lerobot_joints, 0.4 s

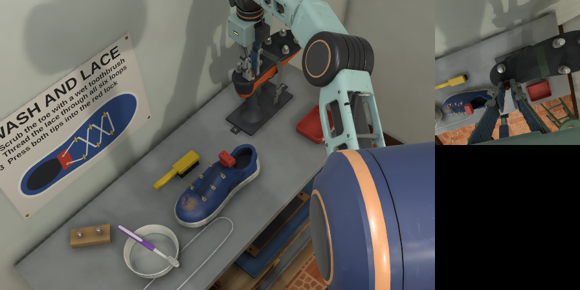R joints 38 60 32 47 -28 78 163, 632 -293 218, 1 0 -100, 4 -100 0, 14. Torso joints 391. Base. Camera -73 336 1132, 50 -35 -79, -65 -76 -7
{"j1.pos": 38.4, "j2.pos": 60.3, "j3.pos": 32.1, "j4.pos": 47.2, "j5.pos": -27.7, "j6.pos": 78.0, "j7.pos": 162.9, "grip.pos": 10, "t1.pos": 390.9, "forward.pos": 0.0, "left.pos": 0.0, "turn_left.pos": 0.0}

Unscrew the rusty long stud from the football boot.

{"j1.pos": 39.1, "j2.pos": 61.1, "j3.pos": 34.2, "j4.pos": 46.4, "j5.pos": -29.6, "j6.pos": 78.9, "j7.pos": 145.3, "grip.pos": 0, "t1.pos": 390.9, "forward.pos": 0.0, "left.pos": 0.1, "turn_left.pos": 0.0}
